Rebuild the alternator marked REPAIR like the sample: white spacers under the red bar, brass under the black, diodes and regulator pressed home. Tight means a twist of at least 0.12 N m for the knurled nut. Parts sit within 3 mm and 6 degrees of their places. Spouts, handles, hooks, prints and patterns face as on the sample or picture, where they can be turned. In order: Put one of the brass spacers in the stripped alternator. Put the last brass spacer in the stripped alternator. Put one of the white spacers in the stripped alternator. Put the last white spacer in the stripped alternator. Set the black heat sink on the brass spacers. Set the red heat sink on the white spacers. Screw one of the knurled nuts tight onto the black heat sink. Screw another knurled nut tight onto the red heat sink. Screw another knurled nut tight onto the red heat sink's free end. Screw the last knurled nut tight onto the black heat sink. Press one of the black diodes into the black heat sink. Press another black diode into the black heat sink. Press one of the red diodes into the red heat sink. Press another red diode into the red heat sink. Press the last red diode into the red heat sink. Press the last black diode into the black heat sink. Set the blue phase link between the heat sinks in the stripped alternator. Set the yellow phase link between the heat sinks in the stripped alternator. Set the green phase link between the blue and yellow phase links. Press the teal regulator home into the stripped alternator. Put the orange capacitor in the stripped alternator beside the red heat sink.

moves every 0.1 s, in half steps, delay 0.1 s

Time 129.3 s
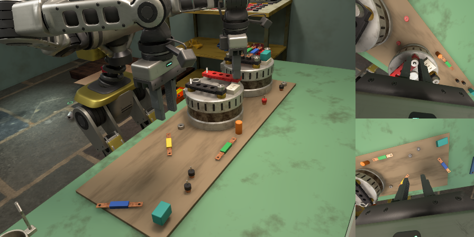C531 R487578387500600500442500419031e416525402 L535589453500600500465500406018e538544525

L498498499502606501500
L497498500502606501500
L497498500500606500500
L498498499500602500500
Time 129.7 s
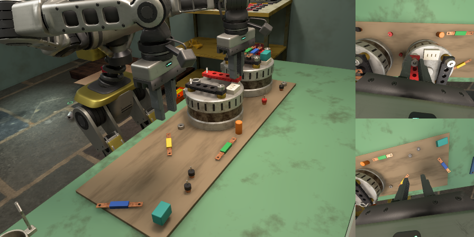C531 R487578387500600500442500419031e416525402 L534589453500600500410500457020e538544525

L498498499500566500500
L500498500500526500492
L500498500500506500504
hold
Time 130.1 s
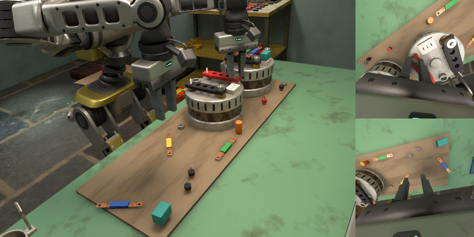C531 R487578387500600500442500419031e416525402 L534588453500600500401500485019e538545524

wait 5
L500496500
hold
hold
L500496500500500500510
L500496500500500500508
hold
hold
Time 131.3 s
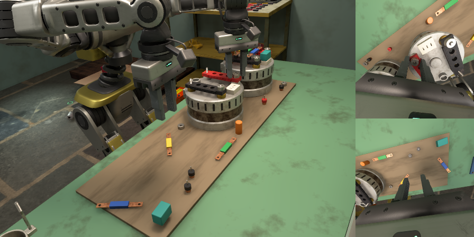C531 R487578387500600500442500419031e416525402 L534588453500600500401500485027e538544524

hold
L500502503
L500502503500476500500
L502502501500434500500
L500502500500406500500
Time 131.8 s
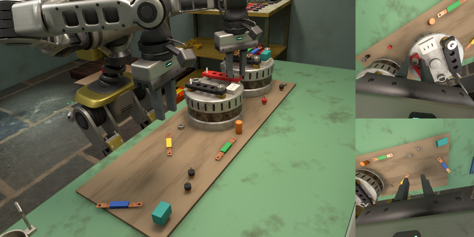C531 R487578387500600500442500419031e416525402 L535588453500600500411500455027e538544525

L500500500500398500500
L500500500500396500500
L500500500500394500500
L500500500500418500500
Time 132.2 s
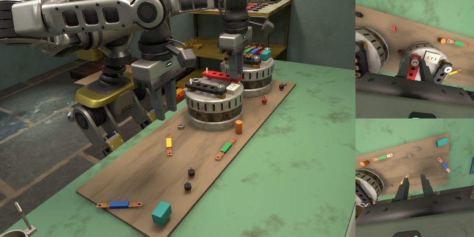C531 R487578387500600500442500419031e416525402 L535588453500600500459500409027e538544525

L500500500500460500500
hold
hold
L500500500500500500487
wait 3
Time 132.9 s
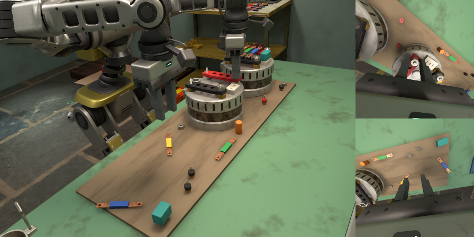C531 R487578387500600500442500419031e416525402 L535588453500600500476500403027e538544525

hold
hold
hold
L500500500500500500493
L500500500500500500504
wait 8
L499502502
hold
hold
L499502502500546500500
L499502502500584500500
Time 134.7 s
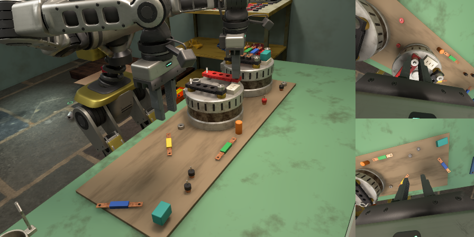C531 R487578387500600500442500419031e416525402 L534588453500600500473500404020e538544525

L500502500500566500500
hold
hold
hold
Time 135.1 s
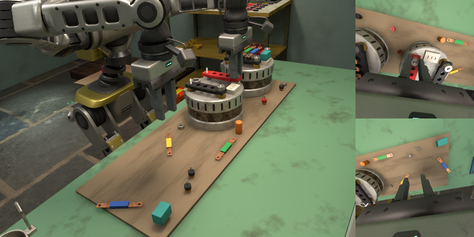C531 R487578387500600500442500419031e416525402 L534588453500600500439500421019e538544525

L500502500500546500500
L500502500500584500500
L500502500500564500500
L500500500500528500500
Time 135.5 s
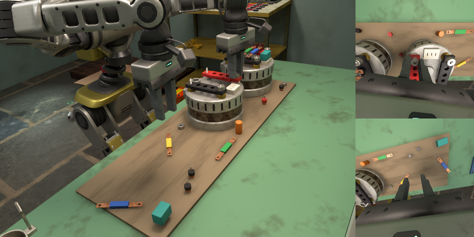C531 R487578387500600500442500419031e416525402 L534588453500600500414500449020e538545525

hold
hold
L500500500500502500510
L500500500500502500506
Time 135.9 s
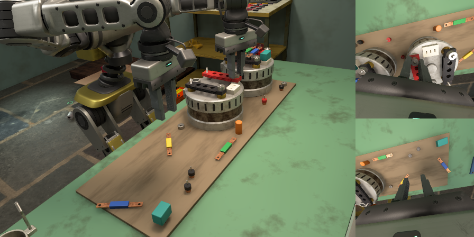C531 R487578387500600500442500419031e416525402 L534588453500600500413500452029e538545525

L502498501
L503484503
L506470505500496500500
L517472514500486500500
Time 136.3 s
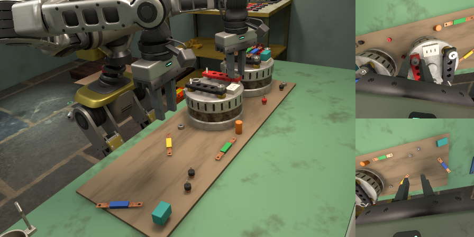C531 R487578387500600500442500419031e416525402 L535586454500600500412500452025e538543525

L531482525502474501500
L550492543503460503500
L567496557503448503503
L576500565503444503500
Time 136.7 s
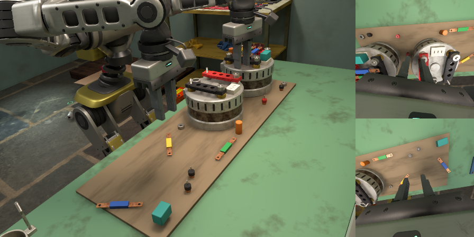C531 R487578387500600500442500419031e416525402 L543583461499600501426500433027e541542533

L578500566503442503500
L578500566503440503500e515498551
L578500566502442504500e512494549
L575500564502444504500
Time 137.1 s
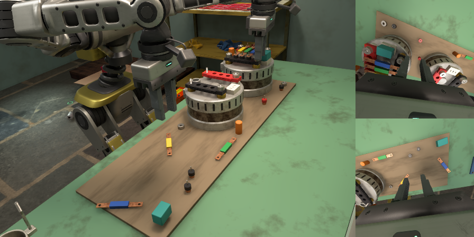C531 R487578387500600500442500419031e416525402 L562583477495600501467500406028e545542544

L571502558502446504503
L562518551500450503500
L554538544500452503500
L549560541500448503500
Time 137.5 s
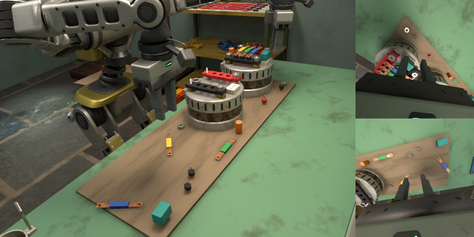C531 R487578387500600500442500419031e416525402 L574585487492600500501500400031e546544551

L543576536499444504500
L536586529499444504500
L528586520497448503500
L517568511499466502500
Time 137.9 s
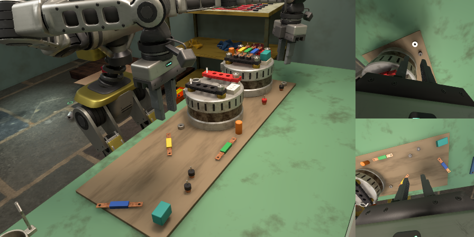C531 R487578387500600500442500419031e416525402 L584604495490599495546500411031e547552556

L508544506500484500500
L502522501
hold
hold
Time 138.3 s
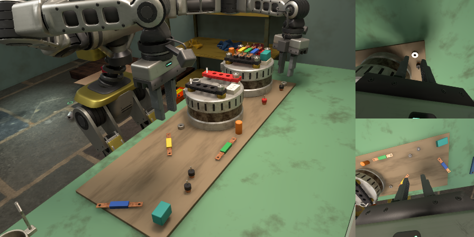C531 R487578387500600500442500419031e416525402 L585610496490599494552500415031e547555557

hold
L498512499
L497524500
L497532500
